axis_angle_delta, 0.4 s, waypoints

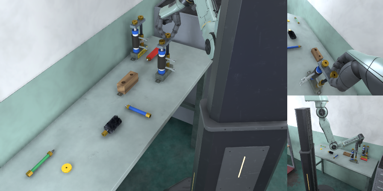R 524 177 225, 0 0 -100, 15 99 0, 21, tips 20 37 148, 30 76 150, 8 77 149, -13 52 67. Base. Camera -738 289 952, 75 1 -66, -1 -100 -3

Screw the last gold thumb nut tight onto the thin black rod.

position: 0.1 0.2 0.0; rotation: 0.01 -0.01 -1.00 5.5; gripper: 0.6; thumb: 0.2 1.5 -0.4; index: -0.1 -0.7 -0.2; middle: 0.0 -0.7 -0.2; ring: 0.0 0.0 0.0
base: 0.0 0.0 0.0
